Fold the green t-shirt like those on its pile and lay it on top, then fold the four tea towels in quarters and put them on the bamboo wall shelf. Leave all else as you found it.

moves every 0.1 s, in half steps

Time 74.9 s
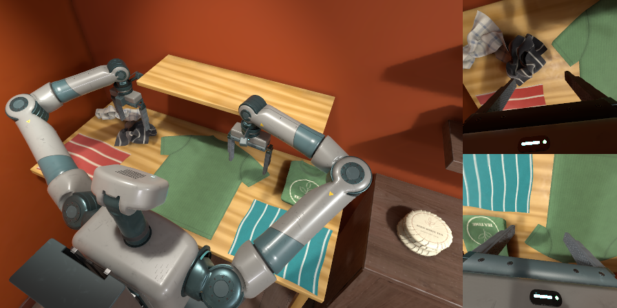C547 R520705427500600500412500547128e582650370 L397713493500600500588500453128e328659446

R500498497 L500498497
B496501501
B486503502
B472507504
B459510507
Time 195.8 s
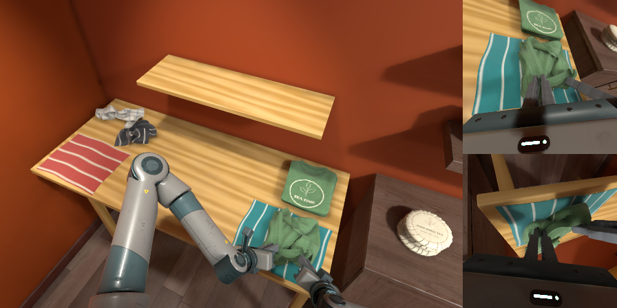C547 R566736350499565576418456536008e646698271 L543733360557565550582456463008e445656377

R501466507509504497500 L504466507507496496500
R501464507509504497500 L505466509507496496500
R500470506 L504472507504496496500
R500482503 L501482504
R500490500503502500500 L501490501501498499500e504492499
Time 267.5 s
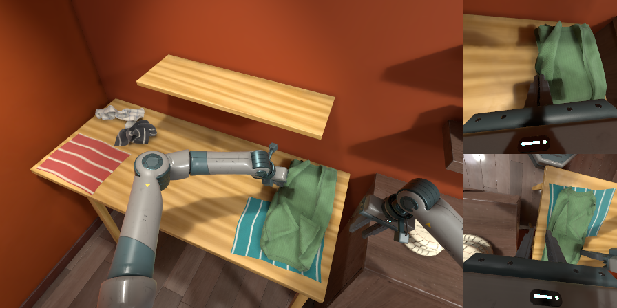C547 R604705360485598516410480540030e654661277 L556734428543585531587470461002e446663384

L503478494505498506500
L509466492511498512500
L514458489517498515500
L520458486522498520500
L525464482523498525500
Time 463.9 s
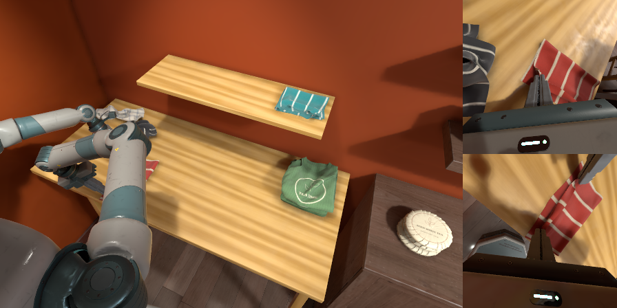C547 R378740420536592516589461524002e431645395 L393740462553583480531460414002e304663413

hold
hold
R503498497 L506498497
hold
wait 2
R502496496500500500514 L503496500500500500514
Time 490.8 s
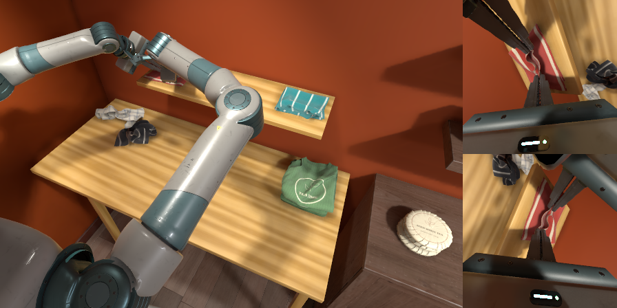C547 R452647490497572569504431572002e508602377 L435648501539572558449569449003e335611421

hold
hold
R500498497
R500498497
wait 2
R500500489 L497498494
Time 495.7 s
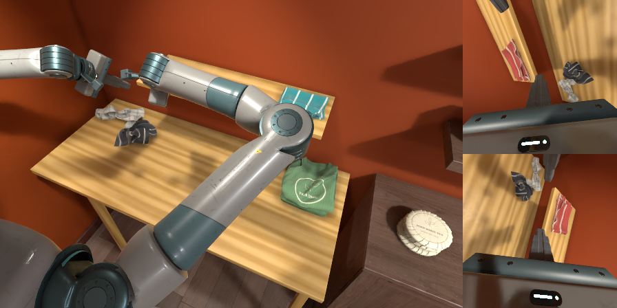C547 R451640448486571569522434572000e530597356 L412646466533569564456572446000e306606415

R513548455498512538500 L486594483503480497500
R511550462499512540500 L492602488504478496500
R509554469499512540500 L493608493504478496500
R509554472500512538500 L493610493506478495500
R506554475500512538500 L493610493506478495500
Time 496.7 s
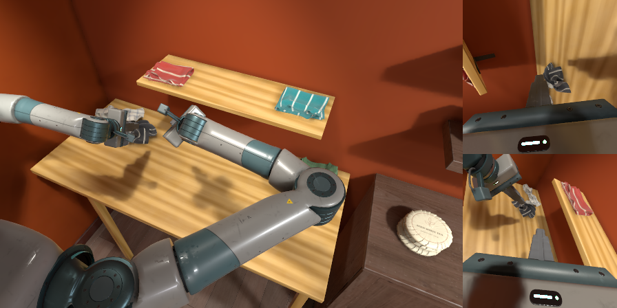C547 R455663438462556574567461564000e548625338 L410692465513562578483579441000e317633421

R502546487500512538500 L503602530507472493500
R502546487500510535500 L507602537507472493500
R500546489500510533500 L507602543507472493500
R502546490501510530500 L507598548507474493500
R499546493502510531500 L508594555507476496500e563566488
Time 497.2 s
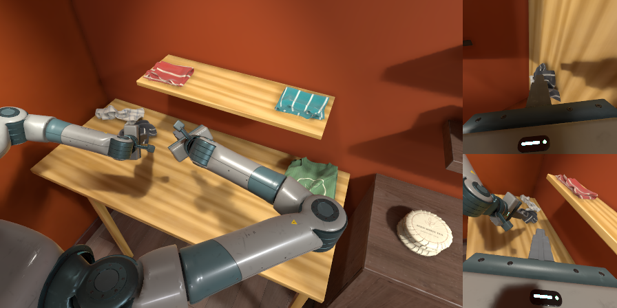C547 R456674436455546577579480558000e551640331 L412714475499557582499582443000e329652421

R499548493502510531500 L507590562507478496500
R499550496501510530500 L502586569
R499548496501508527500 L497580572
R496538498501508524500 L492558571
R496526498501506518500e492558483 L491536558499504499500
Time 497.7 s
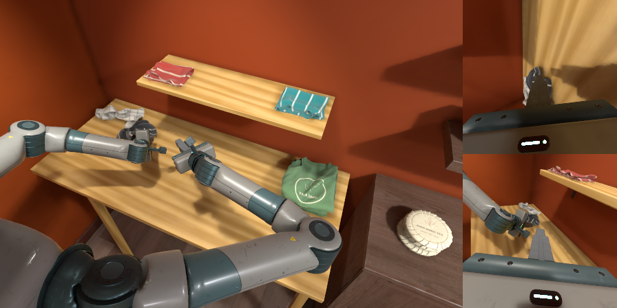C547 R456684436452536580585497552000e551655325 L412731489492555583505583445000e339663418

Re493540490 L493514537
L495502518
hold
hold
hold
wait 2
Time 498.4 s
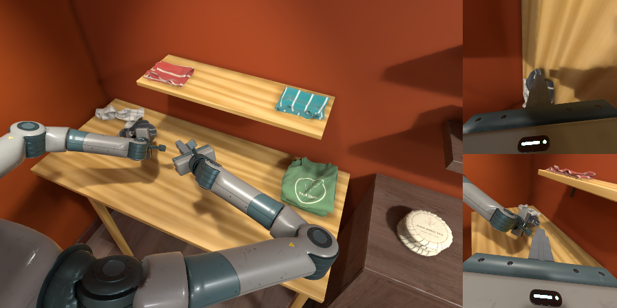C547 R456685435452534581586500552000e551660323 L412732493494556583504583444000e339664418

hold
R496498498 L497496500
hold
hold
R497498500
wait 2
L496502504500500500540
L494508508
L491516517
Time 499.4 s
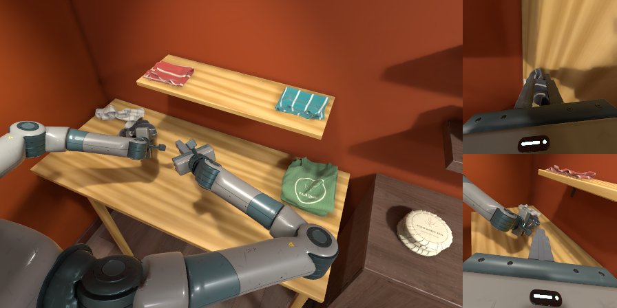C547 R456685436452534581586500552000e550660323 L411733494494556583504583444040e339664417

L489520524
L489520529
L491518534
L493512537e520502498
L496506537
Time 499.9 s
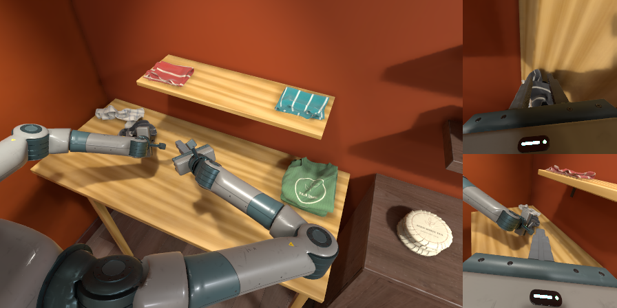C547 R456685436452534581586500552000e550660323 L410737501494556583504583444040e341666417

L498502538
L496500537
L495500532
L496498525
hold
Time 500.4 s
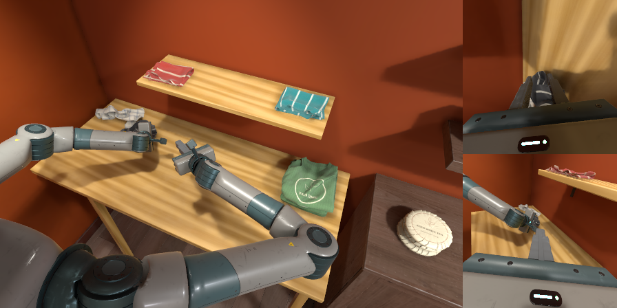C547 R456685436452534581586500552000e550660323 L409738509494556583504583444040e344666416

L497496506
hold
hold
hold
L497498503500500500460
L498498507
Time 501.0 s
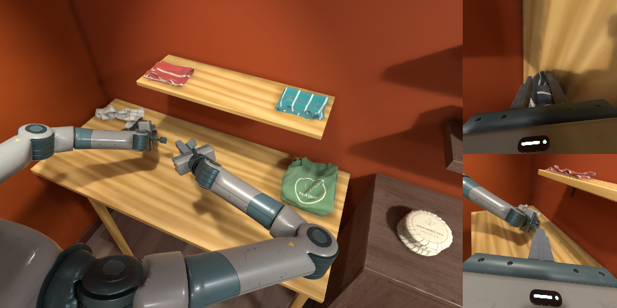C547 R456685436452534581586500552000e550660323 L409738510494556583504583444023e344666416

L497498508
L498498507
L497500503
hold
L496502498
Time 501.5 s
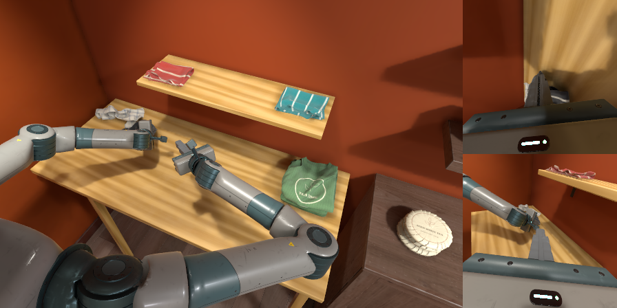C547 R456685436452534581586500552000e550660323 L409738511494556583504583444002e345666416

L497502497
L499502499
L499500499
hold
hold
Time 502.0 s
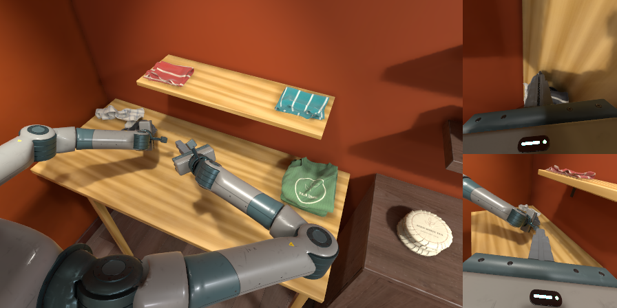C547 R456685436452534581586500552000e550660323 L409739511494556583504583444002e346667416

L499482487
L502466473499500499500
L503442456497500494500
L503428442493498490500e457456516
L499418435489496486500e450448517
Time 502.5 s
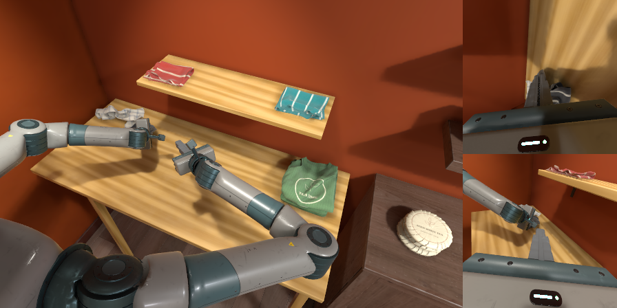C547 R456685436451534581586500552000e550660323 L410731505496557582506582443002e340662418

L498414431485492481500e447448514
L494414429484490480500e450454511
L492416428484488477500e453458509
L492414430482484475500
L493414432480482473500
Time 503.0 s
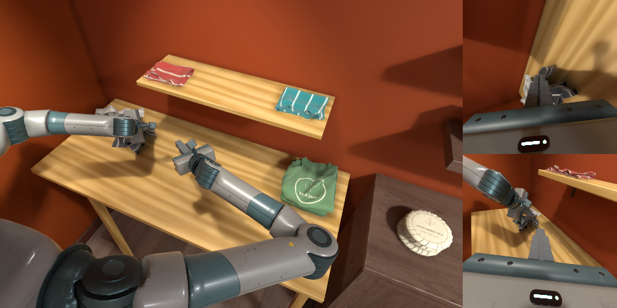C547 R456685436451534581586500552000e550660323 L410713490500566575523573436002e328652420

L493412438478478474500
L495416442478476474500
L496418449479474475500
L499422452479472475500e498466504
L498424455478472477500
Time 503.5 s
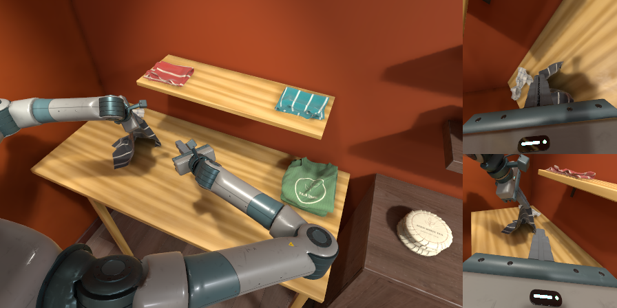C547 R456685436452534581586500552000e551660323 L409694478502577564550555432002e324645421

L498424458479470478500
L498424460481470480500
L500426462481468480500
L501426466482468481500
L502426468482466481500
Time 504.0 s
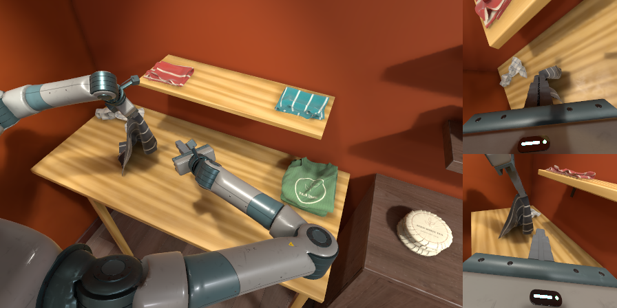C547 R456685436452534581586500552000e550660323 L410678470501585552571536440002e326638422

L502428470484466483500e525462504
L501430475485466484500e523452503
L502432479483466485500e520436501
L502434482483464485500e521430499
L502434484485464487500e518426496
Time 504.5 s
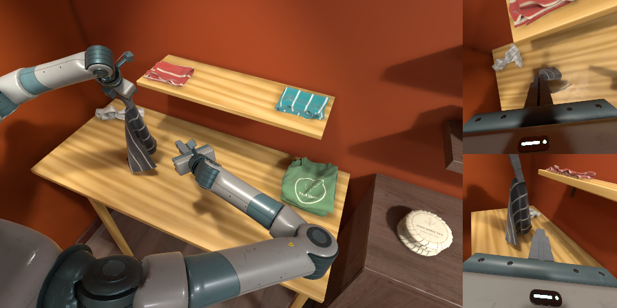C547 R456685436452534581586500552000e550660323 L411664465499591542588520458002e330627422

L502434487485464487500e523424495
L502434487486464488500e523424492
L502436487486462488500e520426489
L502436487488462490500e523424487
L502436490486462491500e526426484
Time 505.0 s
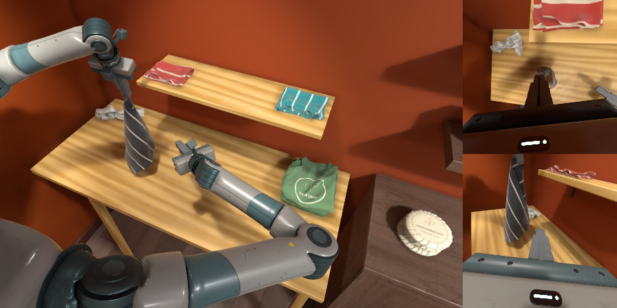C547 R456685436452534581586500552000e550660323 L411652463497595532597510480002e334610421

L502436490486462491500e527430482
L503438492488462490500e526434481
L502438493488462490500e525436479
L502440493488464490500e526438478
L500448494489468491500e523452481
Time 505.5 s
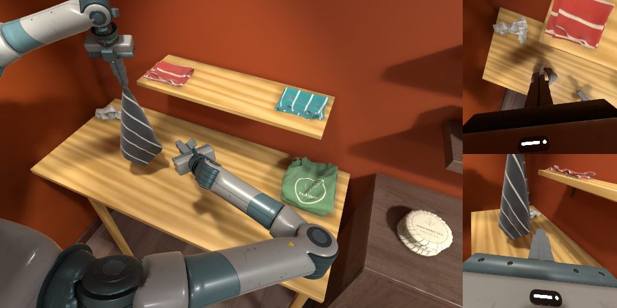C547 R456685436452534581586500552000e550660323 L413638462496598520600502510002e339595416

L499460496492476494500e520464484
L497476497496484496500e514480492
hold
hold
L496498498500500500500
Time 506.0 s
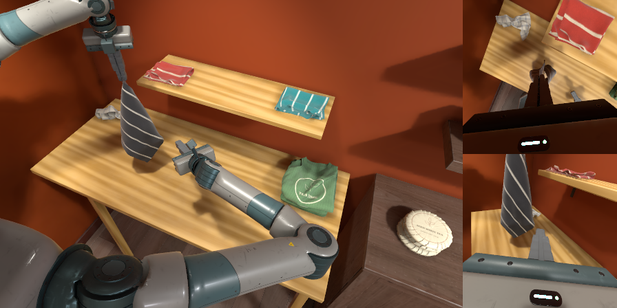C547 R456685436452534581586500552000e550660323 L413634462497598517598500519002e341590414

hold
hold
hold
hold
hold
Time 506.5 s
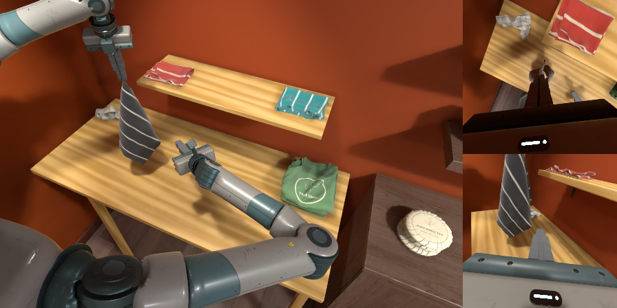C547 R456685436452534581586500552000e550660323 L413634462496598517598500519002e341590414

hold
hold
hold
hold
hold
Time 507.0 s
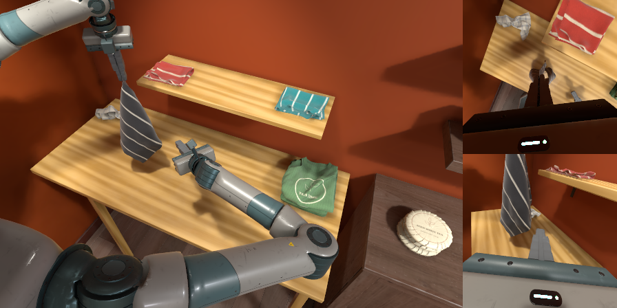C547 R456685436452534581586500552000e550660323 L413634462496598517598500519002e341590414

hold
hold
hold
hold
hold
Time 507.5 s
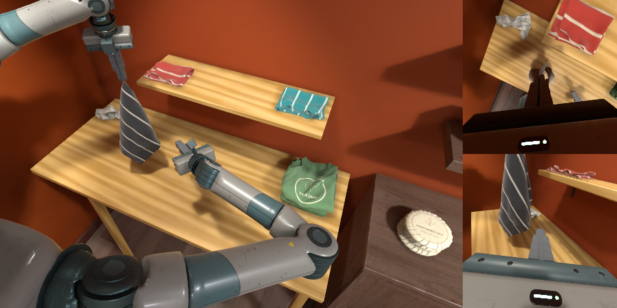C547 R456685436452534581586500552000e550660323 L413634462496598517598500519002e341590414

hold
hold
hold
hold
hold
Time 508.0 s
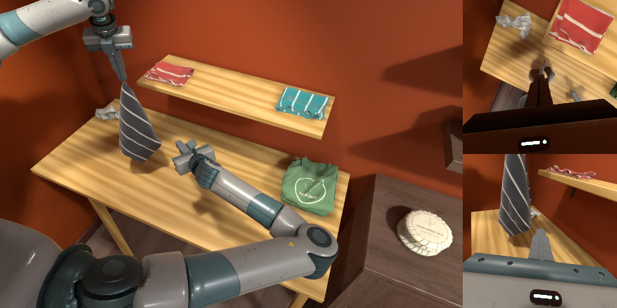C547 R456685436452534581586500552000e550660323 L413634462496598517598500519002e341590414

hold
hold
hold
hold
hold
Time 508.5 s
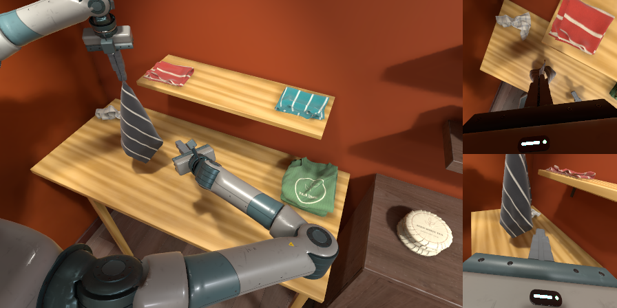C547 R456685436452534581586500552000e550660323 L413634462496598517598500519002e341590414

hold
hold
hold
hold
hold
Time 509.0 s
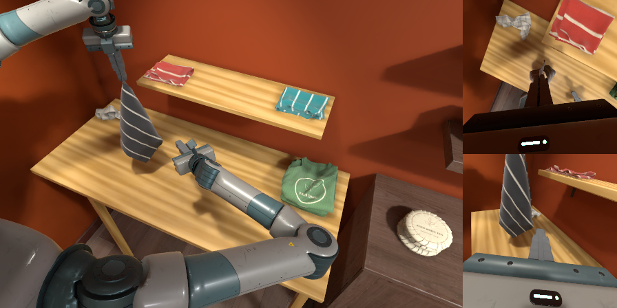C547 R456685436452534581586500552000e550660323 L413634462496598517598500519002e341590414

hold
hold
hold
hold
hold
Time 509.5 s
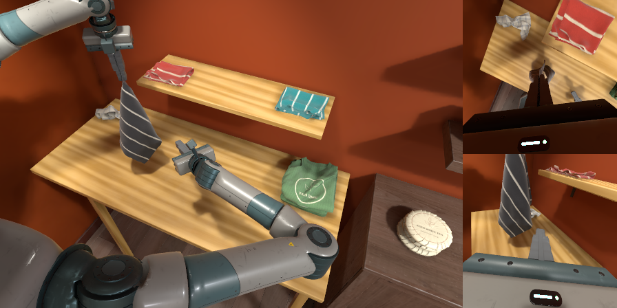C547 R456685436452534581586500552000e550660323 L413634462496598517598500519002e341590414

hold
hold
hold
hold
hold
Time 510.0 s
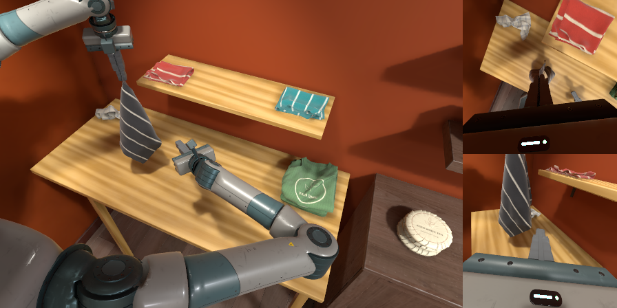C547 R456685436452534581586500552000e550660323 L413634462496598517598500519002e341590414

hold
hold
hold
hold
hold
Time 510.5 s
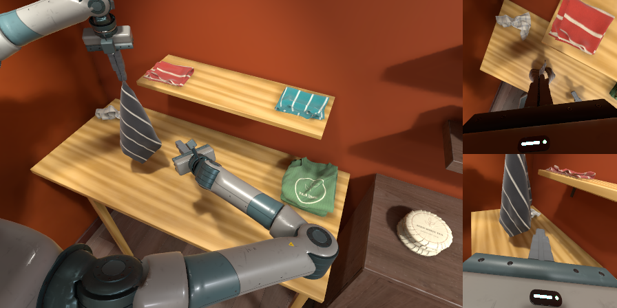C547 R456685436452534581586500552000e550660323 L413634462496598517598500519002e341590414

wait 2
R496498498501500501540 L497498497500506500500
R494500497501498501540 L497498497499516501500
R492502497501496501540e497512500 L494498497499526501500
R492502497501494501512e497514497 L494498497497536503500
R490502498501492501500e496516498 L494498497497540503500
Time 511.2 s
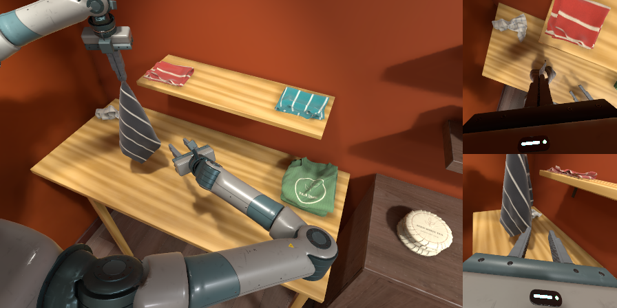C547 R455685436450533580585500553045e550661323 L412634462498599517600502505002e340591414

R490504498503492500500 L494498497497542506500
R489504497504492502500 L494498497497542506500
R489504497504492502500 L494498497497544506500
R489504497503492503500 L494498497496544504500
R490502498501492501500 L494498497496544504500
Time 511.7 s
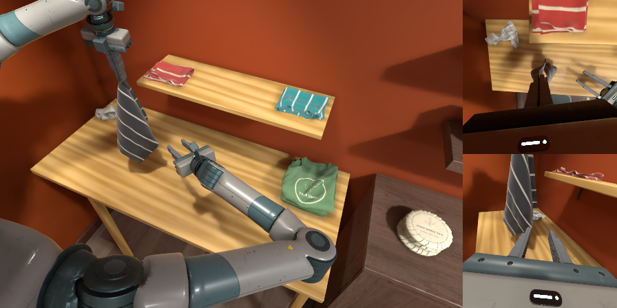C547 R453687435444531577581500558045e550663322 L412634461499599515596505473002e340592415

R489502497501492501500 L494498497497542503500
R489502497501492501500 L494498497498542504500
R489504497501492501500 L494498497498542504500e503502500
R490504498503492500500 L494498497497544506500
R490504498504492502500 L494498497497544503500
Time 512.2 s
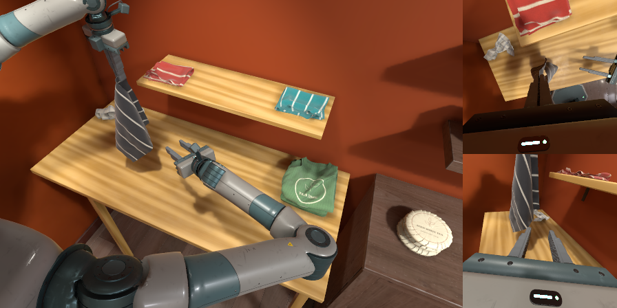C547 R452688435440529574578501563045e550661323 L412634461500599513584507447002e339593415

R489504497503492503500 L496498496497544503500
R489504497501492501500 L494498497498542504500
R489502497501492501500 L494498497498542504500
R489502497501492501500 L494498497498544504500
R489506497501492501500 L494500497498544504500e503502500
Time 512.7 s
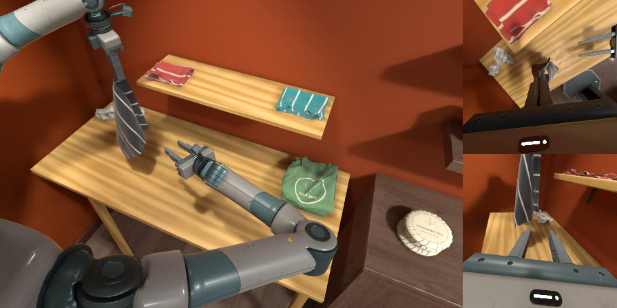C547 R450689435435527571574500567045e550658325 L411634461501599511563508423002e339594416

R489504497503492503500 L493500496498544504500e500492497
R489504497503490503500 L493498496500542503500e497484494
R489502497501490501500 L496496496499542501500e499490496
R487502498501492501500 L494496497499542501500
R487504498501492501500 L494498497499544501500
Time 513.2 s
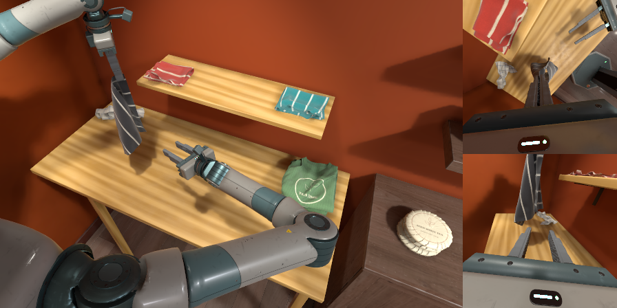C547 R449690435430525567569501572045e550653328 L411634461502600509535508407002e338592415

R487506498501492501500 L494500497500544503500
R490504498503490500500 L494498497500544503500
R490502498501490501500 L494498497500544503500
R489502497503490503500 L494498497500544503500
R489504497503492503500 L494498497500542503500
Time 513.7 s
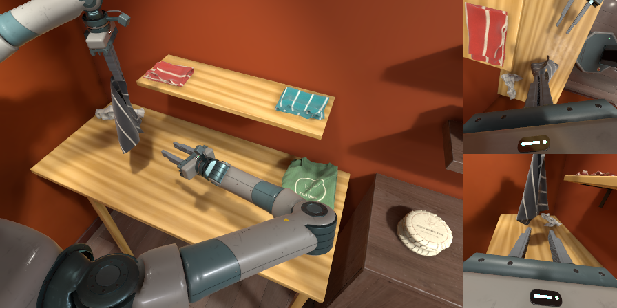C547 R447691435425523562564501577045e550647332 L410634461503600508499508400002e337593416

R489504497501492501500 L496498496500542503500e506502500
R489504497501492501500 L496498496500542503500
R490500498501492501500 L496498496500536503500
R493502498 L494498497499528501500
L494498497499516501500
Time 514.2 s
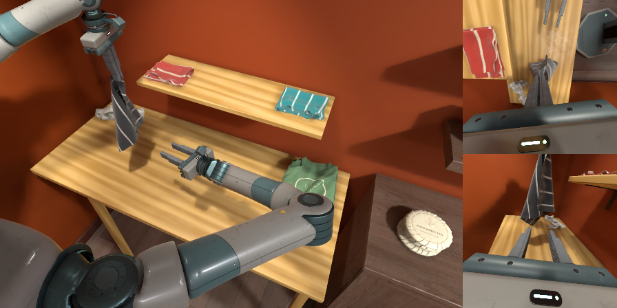C547 R445692435421521558560501580045e549644336 L410634460503600507471507405002e337594416

L497498497500508500500
hold
hold
hold
hold
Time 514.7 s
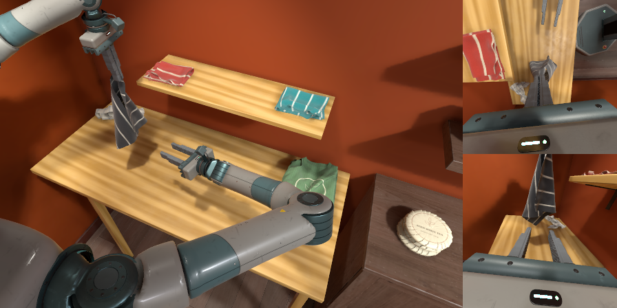C547 R445692435421521558559501580045e548644336 L410634460503600507467507406002e337594416

hold
hold
L494500497
hold
hold
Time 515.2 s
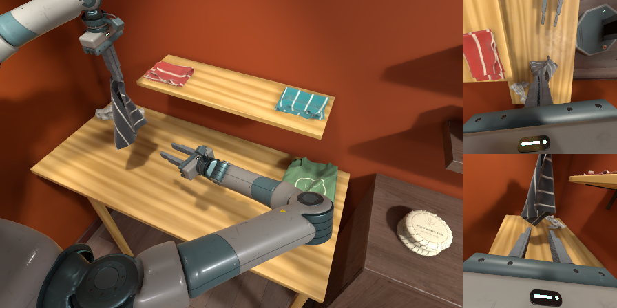C547 R445692435421521558559501580045e548644336 L409634460503600507467507406002e337594416

hold
hold
hold
hold
hold
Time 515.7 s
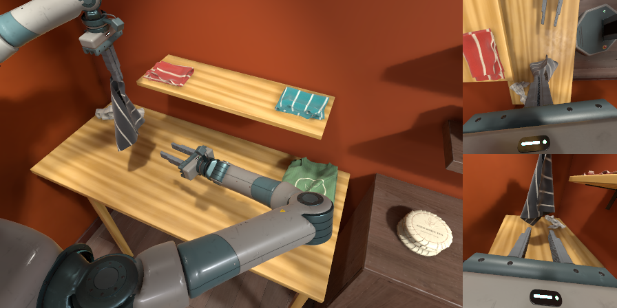C547 R445692435421521558559501580045e548644336 L409634460503600507467507406002e337594416

hold
hold
hold
hold
hold
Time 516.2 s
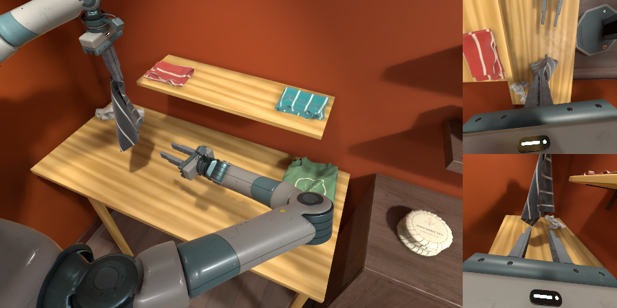C547 R445692435421521558559501580045e548644336 L409634460503600507467507406002e337594416

hold
hold
hold
hold
hold
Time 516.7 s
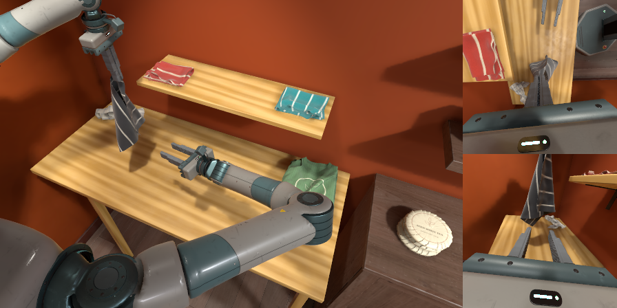C547 R445692435421521558559501580045e548644336 L409634460503600507467507406002e337594416

hold
hold
hold
hold
hold
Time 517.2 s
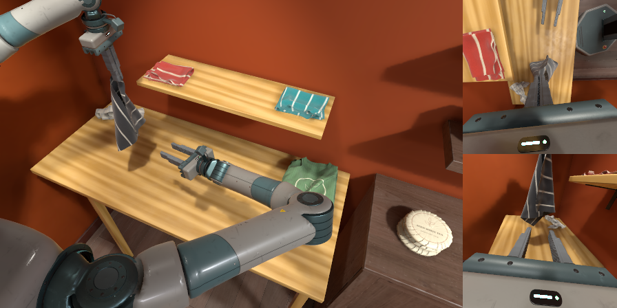C547 R445692435421521558559501580045e548644336 L409634460503600507467507406002e337594416

hold
hold
hold
hold
hold
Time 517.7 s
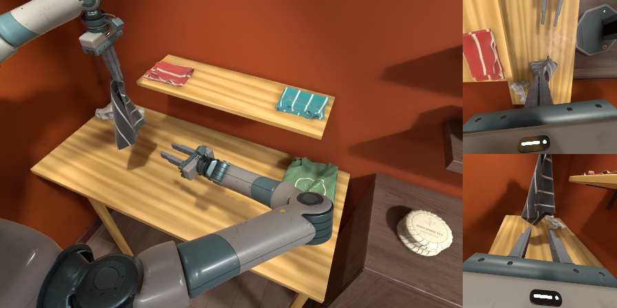C547 R445692435421521558559501580045e548644336 L409634460503600507467507406002e337594416

hold
hold
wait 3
R483492500501502499487
R469488502503506500500
R456484503503510500500
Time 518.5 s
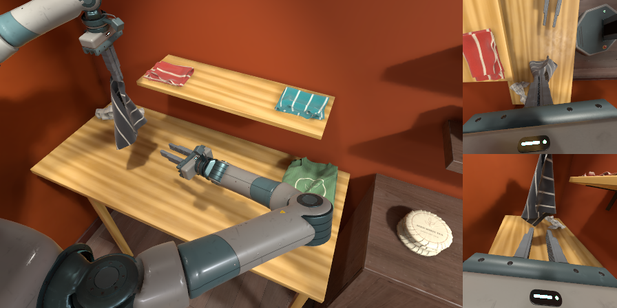C547 R444692435422521559560500580032e548647336 L409634460503600507467507406002e337594416

R452484504501512501500
R450482506500514500500
R445482511501516501500
R437480518503518500500
R431480526503520503500
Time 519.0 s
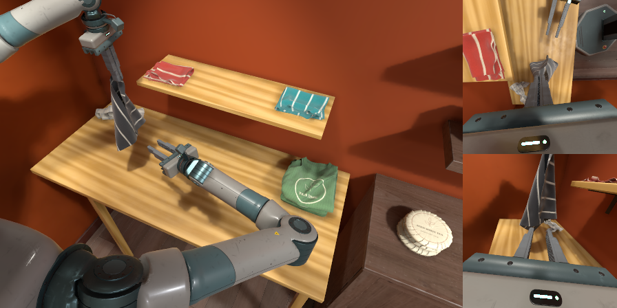C547 R431689437428520566568500574032e542671334 L409634460503600507468507406002e337594416

R430482536503520503500
R438486536503518503500e404618530
R448490532503514503500e414596526
R465494522
R483496511503506500500
